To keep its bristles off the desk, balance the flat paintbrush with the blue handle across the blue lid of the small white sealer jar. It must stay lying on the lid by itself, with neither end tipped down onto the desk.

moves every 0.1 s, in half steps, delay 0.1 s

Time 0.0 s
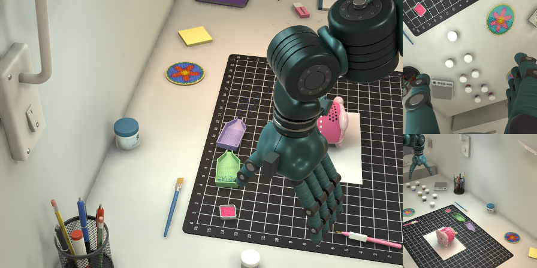C541 R534671411500600500582500442126t500424645i535574647m512574647r488574647l465574647

hold
Ri500503499l500503499
Ri500511495l500511495
Ri500517491l500517491
Ri500521487l500521487
Ri500517489l500517489
Ri500512492l500512492
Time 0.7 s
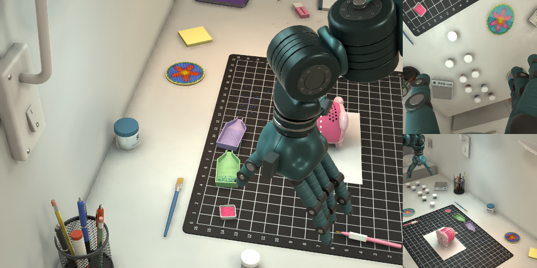C541 R534671411500600500582500442126t500424645i535595635m512574647r488574647l465595635

Ri500508494l500508494
hold
hold
R499504503t500504500m500496500r500496500
R496510506500502500500t500507500m500493500r500493500
R488524517500510500500t500510500m500490500r500490500
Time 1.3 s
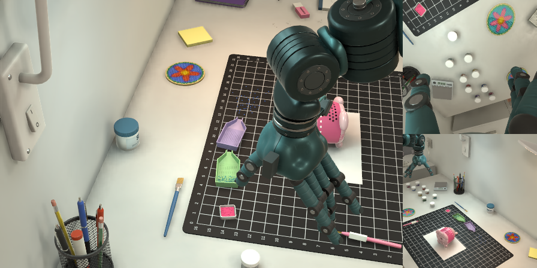C541 R533672412500600500581500442124t500427645i535603629m512570647r488570647l465603629

R480538529500520500500t500511500m500490500r500490500
R470554540500536500500t500510499m500490499r500490499
R462562546500554500500t500508499m500489499r500489499
R456564549501572502500t500506500m500489500r500489500
R456560547501584502500t500506499m500489500r500489500
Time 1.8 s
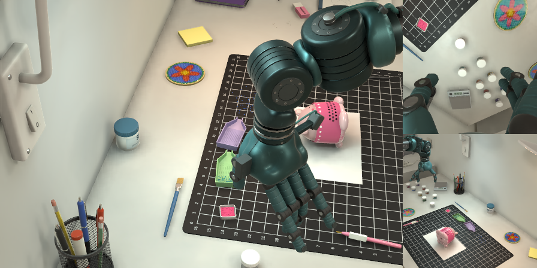C541 R526684421500600500555500417096t500439645i535603629m512553646r488553646l465603629

R458554542499588503500t500507500m500489498r500489498
R459552541499590503500t500508499m500489493r500489493
R459548536499592503500t500509500m500489489r500489489
R459546536499594503500t500510499m500489486r500489486
R459546534498594501500t500511496m500490490r500490490
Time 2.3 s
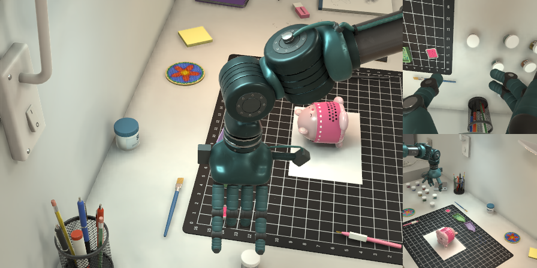C541 R515697431499600500481500402069t500448645i535603629m512535636r488535636l465603629

R459546534498592501500t500511493m500490495r500490495
R459546534498592501500t500511490m500490499r500490499
R458546533499594503500t500510487m500489499r500489499
R455548532499592503500t500510489m500495500r500495500
R453550533499590503500t500509493m500495500r500495500
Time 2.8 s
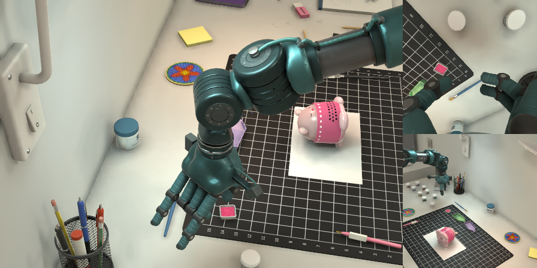C541 R505709440498600500416498446037t500466631i535603629m512521631r488521631l465603629

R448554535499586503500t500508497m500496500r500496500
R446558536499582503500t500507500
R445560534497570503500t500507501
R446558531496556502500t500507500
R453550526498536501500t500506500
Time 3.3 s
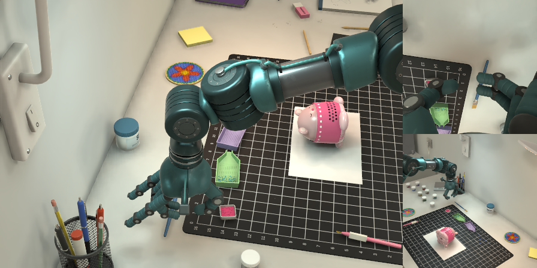C541 R492722448497600500400497507024t500475629i535603629m512517631r488517631l465603629

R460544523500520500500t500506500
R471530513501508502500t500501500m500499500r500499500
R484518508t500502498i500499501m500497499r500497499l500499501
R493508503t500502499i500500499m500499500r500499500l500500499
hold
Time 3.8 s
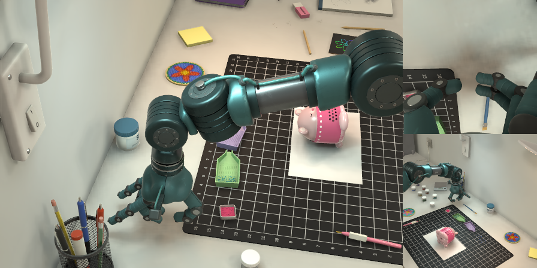C541 R485730451497600501401497517018t500479628i535602630m512515630r488515630l465602630

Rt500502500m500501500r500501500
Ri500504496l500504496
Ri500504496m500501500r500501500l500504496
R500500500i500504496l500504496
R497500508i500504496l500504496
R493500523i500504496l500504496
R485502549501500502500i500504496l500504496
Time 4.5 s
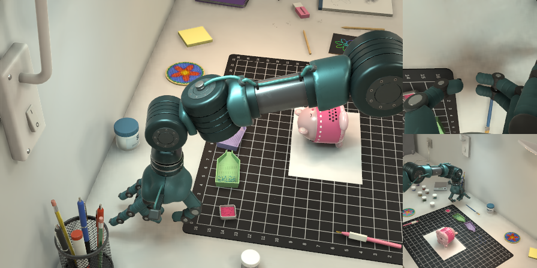C541 R485730453497600501401497516018t500481628i535599632m512516630r488516630l465599632

R479502569
R474502582500500504500
R473502585500500504500
R476504577500500504500
R480502562i500504496l500504496
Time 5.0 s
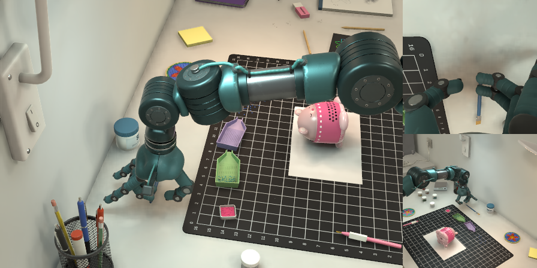C541 R479730472494600501402494516018t500481628i535599632m512516630r488516630l465599632

R488502541501500502500
R493502523
hold
Ri500504496l500504496
hold
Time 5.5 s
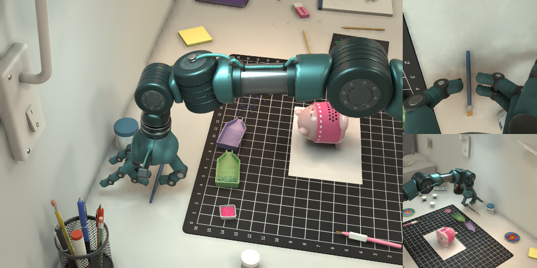C541 R477731478493600501402493516018t500481628i535599633m512516630r488516630l465599633

hold
Ri500504496l500504496
R497502495
R498504490
R499506487i500504496l500504496
R498504490
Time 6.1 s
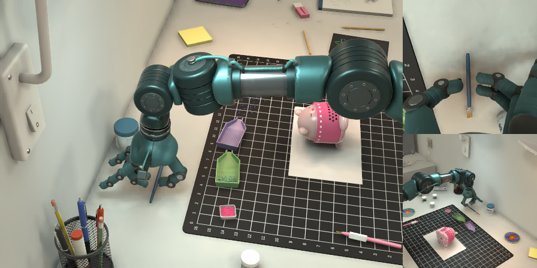C541 R477731477493600501402493516018t500481628i535598633m512516630r488516630l465598633

R497504488
R498506490
R498508490i500504496l500504496
R498510492
R499512494i500506494
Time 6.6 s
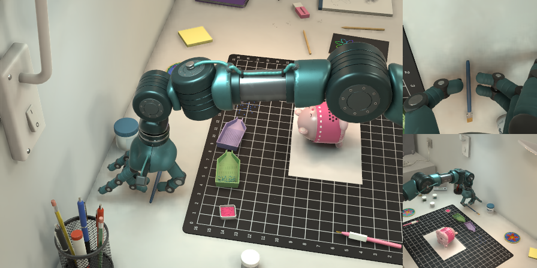C541 R476733474493600501402493516018t500481628i535598633m512516630r488516630l465598633

R499512498
R499512498l500504496
R499512498i500504496
R500512500
R501514502
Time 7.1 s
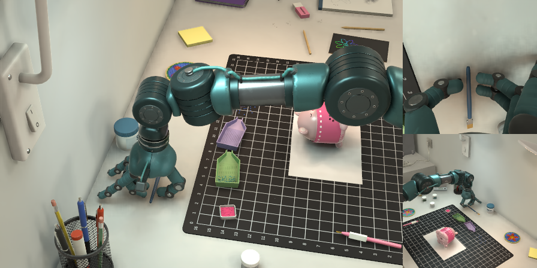C541 R476736474493600501402493516018t500481628i535599633m512516630r488516630l465597634

R500512500l500504496
R500500500
Ri500504496
Rt500500502
Rt500500501l500504497
hold
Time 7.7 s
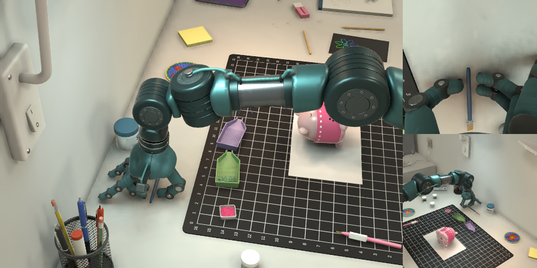C541 R476736474493600501402493516017t500481628i535598633m512516630r488516630l465597634

R500500500i500504496
Rl500504496
R500502500
Rt500502500m500498500r500498500
Rt500505500m500495500r500495500
hold
Rm500495500r500495500
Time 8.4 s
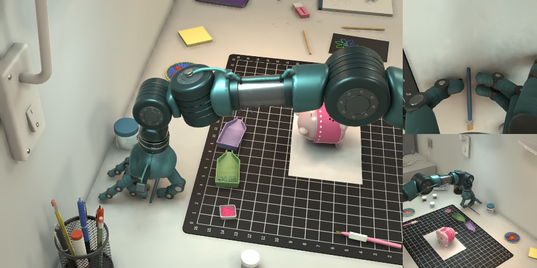C541 R476736474493600501402493516011t500484628i535598633m512513630r488513630l465598633

R500502500t500503500m500495500r500495500
Rt500503500m500495500r500495500
Rt500503500m500495500r500495500
Rt500504500m500495500r500495500
hold
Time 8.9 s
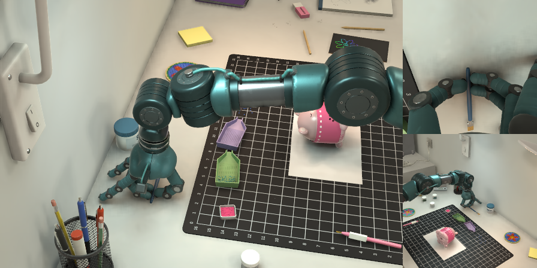C541 R476736474493600501402493516002t500487628i535598633m512507631r488507631l465598633

Rt500500499i500504496m500500499r500499499l500504497
Rt500501498i500501499m500499498r500499498l500501499
Ri500499501l500498501
Rt500503499i500498501m500498499r500497499l500496503
Ri500499501l500494505
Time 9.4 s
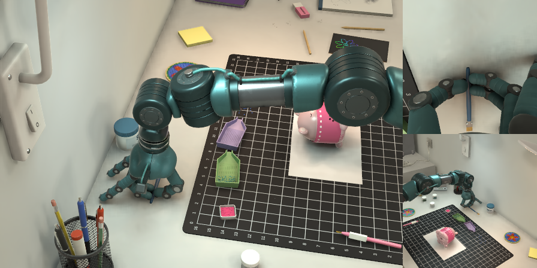C541 R476736474493600501402493516001t500487627i535596635m512506630r488507630l465598633

Ri500499501m500498500l500494505
Ri500496502l500494504
R500498500i500498501l500499500
R500494500i500499501l500501499
R498480501i500496503l500497502
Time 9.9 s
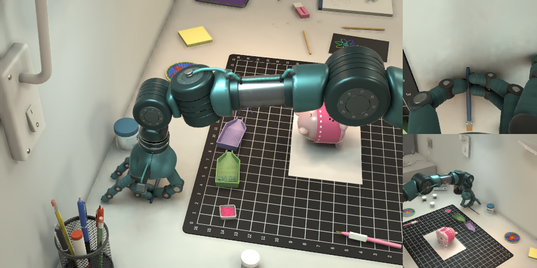C541 R476736474493600501402493516001t500488628i535592637m512506631r488507631l465592638

R499464503499500503500i500496503l500495503
R496450506500498513500i500499500l500496503
R496446511497496528500i500501499l500498501
R494444511496492539500i500500499l500499501
R495450518495492551500i500497502l500499500
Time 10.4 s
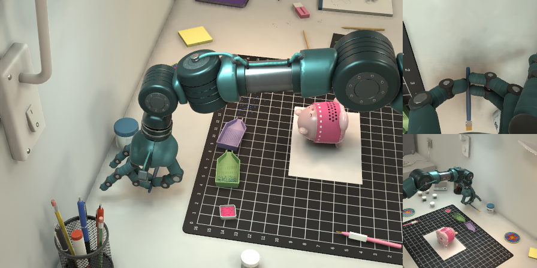C541 R475726475481598500403481514001t500488628i535591638m512506631r488506631l465588640

R492456521496490557500
R490464527495490562500
R487472530497490565500
R483478534499490569500
R478484539500492571500
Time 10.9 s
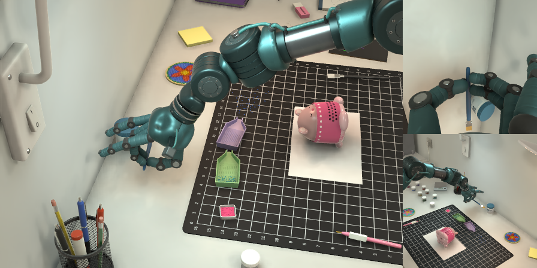C541 R472716481436577494423437508001t500488628i535588640m512506631r488506631l465587640

R474490545500492571500
R470496549501492568500
R466504555501494564500
R469512552501496546500
R473518546502498528500
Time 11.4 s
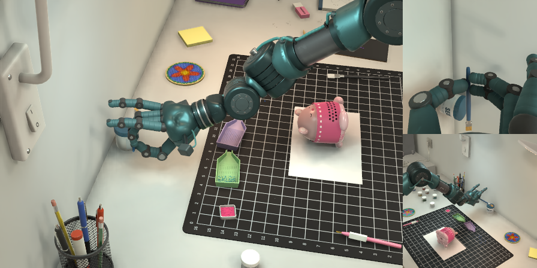C541 R465714492406532489467406504001t500488628i535588640m512506631r488506631l465588640

R479514527502500514500
R487512515501500506500
R495506504
hold
R500500500
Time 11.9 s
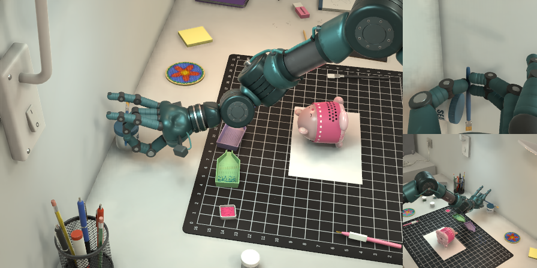C541 R461716497404524489476403503001t500488628i535588640m512506631r488506631l465588640

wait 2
R500502500
R500504500
R500506500502500499500
R500508500
R500510500
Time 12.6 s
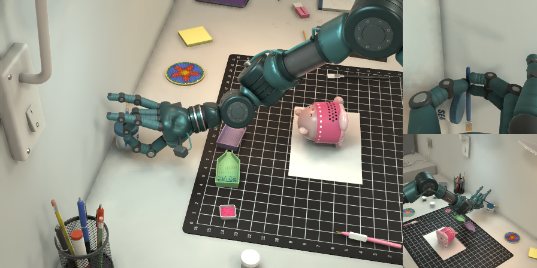C541 R461717498404524489475403502001t500488628i535588640m512506631r488506631l465588640

R500510500
R501508502
R500508500
R500508500
R500506500
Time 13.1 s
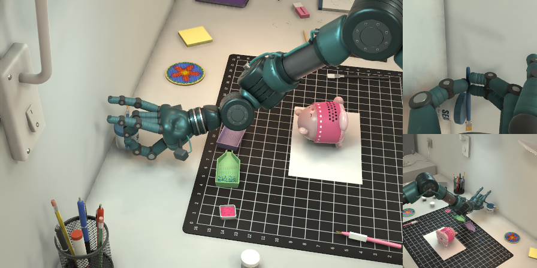C541 R461720498404524489475403502001t500488628i535588640m512506631r488506631l465588640

R500504500
hold
hold
hold
Rt500501499m500499499r500499499
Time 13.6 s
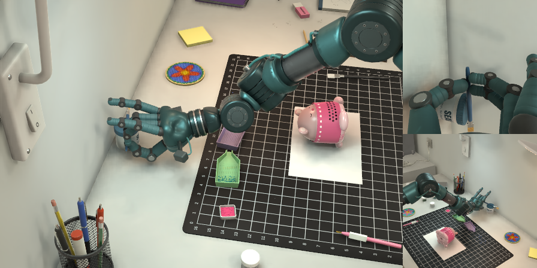C541 R461720498404524489475403502001t500488628i535588640m512506631r488507631l465588640

Rt500499500m500499500r500499500
Rm500501500r500501500
Rt500499500
Rt500499500m500502500r500502500
Rt500498500i500502499m500503500r500503500l500502499
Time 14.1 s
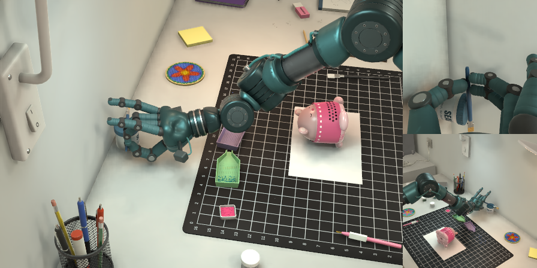C541 R461720498404524489475403502002t500487628i535588640m512507631r488507631l465588640

Rt500495500i500508494m500508500r500507500l500508495
Rt500493500i500511492m500509500r500508500l500510493
Rt500495500i500511492l500511492
Rt500497500i500508494l500508494
Rt500499500l500505496
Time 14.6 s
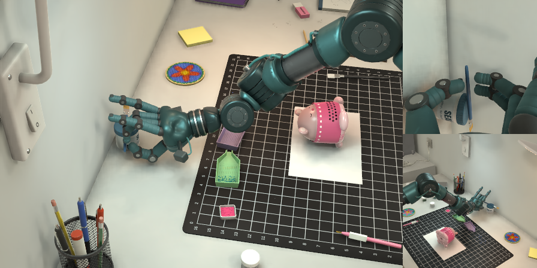C541 R461720498404524489475403502016t500482628i535599632m512516631r488515631l465598633

Ri500502498l500502498
R503500501l500501499
R507498501i500501499l500503497
R519494502t500497501i500503497m500503500r500503500l500503497
R535488504t500494500m500506500r500507500l500503497
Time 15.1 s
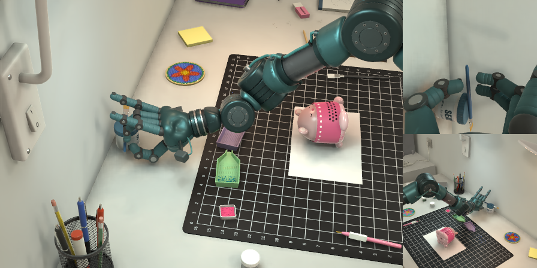C541 R462720498404524489475403502017t500481628i535600631m512517631r488516631l465600631

R553482506t500490501i500503497m500509500r500510500l500504497
R568472504t500488501m500511500r500511500
R578464502t500487502m500512502r500512502l500503497
R580458496t500487506m500512506r500512506l500501499
R575458496t500489506m500509506r500509506
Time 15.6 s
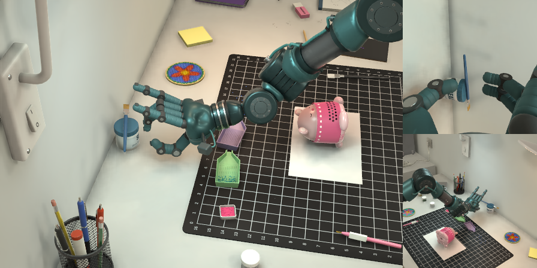C541 R477714498404524490476403502043t500469630i535600631m512530632r488530632l465603629

R567462493m500506505r500506505
R550470494t500496503r500502502
R531480495
R514490496
R505496497
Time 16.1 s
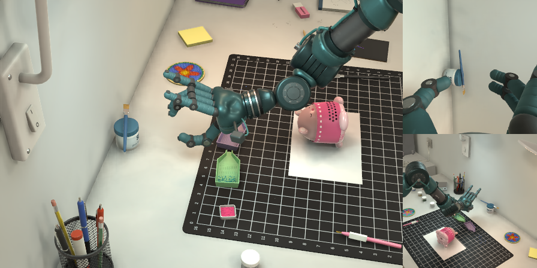C541 R490706497404524490475403502060t500460636i535600631m512538638r488538638l465603629

hold
hold
hold
hold
hold
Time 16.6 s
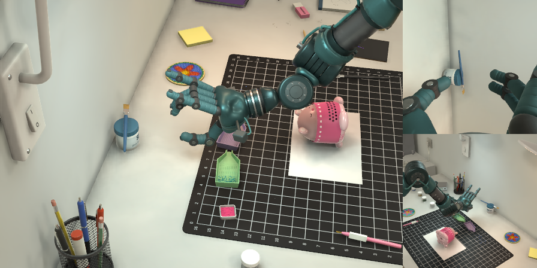C541 R491706497404524489475403502059t500460636i535600631m512538638r488538638l465603629

hold
hold
hold
hold
hold
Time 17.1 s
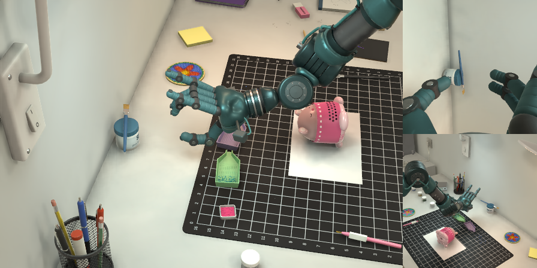C541 R491706497404524489475403502059t500460636i535600631m512538638r488538638l465603629

done
